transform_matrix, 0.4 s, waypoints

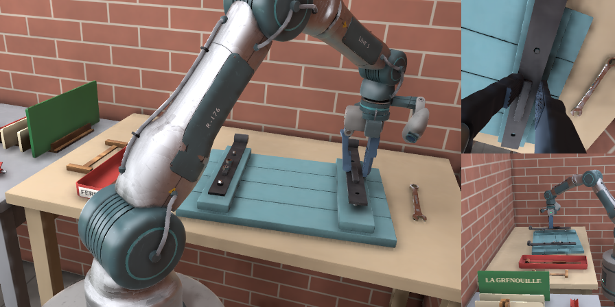R 526 -343 75, 1 1 -100, 8 -100 -1, 25. Base. Camera -460 -280 518, 88 23 -41, 27 -96 4
matrix: 0.997 0.081 0.006 0.526 0.081 -0.997 0.006 -0.343 0.007 -0.005 -1.000 0.075; gripper: 0.025
base: 0.000 0.000 0.000

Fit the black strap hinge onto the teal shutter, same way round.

matrix: 0.997 0.082 0.007 0.525 0.082 -0.997 0.009 -0.343 0.008 -0.008 -1.000 0.065; gripper: 0.018
